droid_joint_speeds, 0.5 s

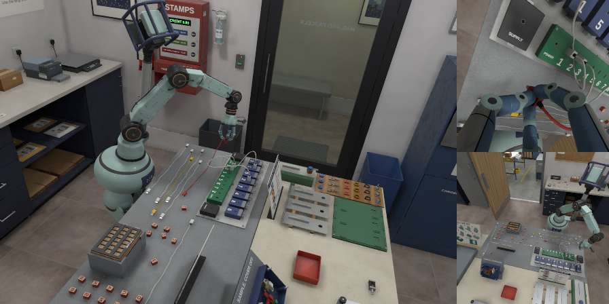R joints -37 28 85 -19 71 134, 435 252 1031, 1 -28 -96, 0 -96 28, 4, tips 0 -5 142, 12 3 146, -13 2 145. Torso joints 274. Base. Camera 885 -1425 2023, -21 82 -53, 95 30 8

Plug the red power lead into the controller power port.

[0.12, 0.48, -0.51, -0.36, 0.28, -0.04, 0.88, 0.000, 0.000, 0.000, 0.000, 0.000, 0.000, 0.000, 0.000, 0.000, 0.000, 0.000, 0.000, 0.000]
